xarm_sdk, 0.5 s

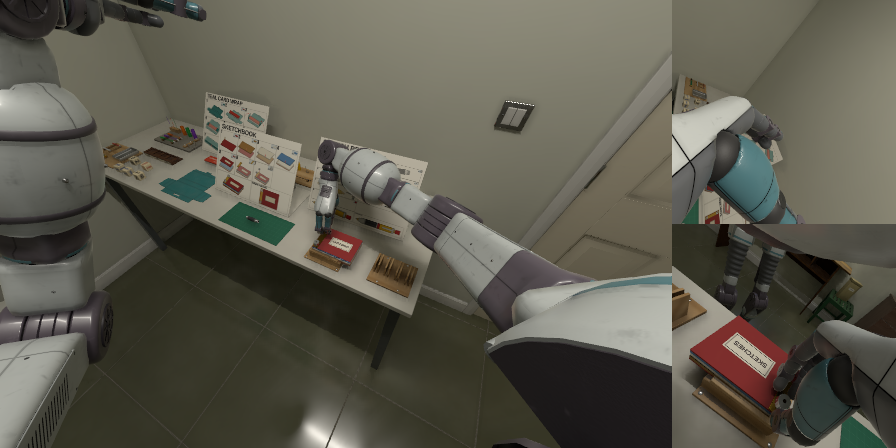R 706 -243 80, 1 1 -100, -74 67 0, 22, tips 21 37 153, 33 79 154, 9 79 154. L 717 18 691, 47 -83 -30, -86 -51 4, 119, tips 21 14 152, 30 -130 154, 6 -130 154. Base. Head -22 46. Camera 104 -30 748, 64 -26 -72, -38 -93 0
right.set_servo_cartesian([705.7, -243.4, 79.7, -180.0, 0.8, -132.2])
right.set_gripper_position(158)
right.move_thumb(20.7, 36.5, 152.7)
right.move_index(33.4, 79.2, 154.3)
right.move_middle(8.5, 78.8, 153.9)
left.set_servo_cartesian([717.4, 18.5, 691.1, 172.1, -72.1, -51.9])
left.set_gripper_position(850)
left.move_thumb(21.4, 13.5, 151.9)
left.move_index(29.9, -129.6, 153.6)
left.move_middle(5.8, -130.1, 154.5)
base.move(0.0, 0.0, 0.0)
head.move(-22.1, 46.0)

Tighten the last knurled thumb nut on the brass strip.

right.set_servo_cartesian([705.6, -243.5, 80.2, -180.0, 0.0, -130.0])
right.set_gripper_position(161)
right.move_thumb(21.7, 37.5, 152.7)
right.move_index(33.4, 78.2, 154.3)
right.move_middle(9.5, 77.8, 153.9)
left.set_servo_cartesian([716.7, 18.2, 691.6, 172.1, -72.2, -52.0])
head.move(-22.2, 46.0)
